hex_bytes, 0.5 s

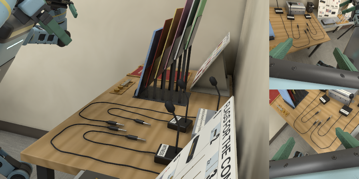R -197 106 719, 53 73 43, 57 8 -82, 110. L -293 80 1144, 46 50 -73, -79 -14 -59, 110. Camera 434, 2 33 94, 100 -6 0

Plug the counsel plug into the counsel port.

ABB8C8AC9861788B0A000800800800800800800000
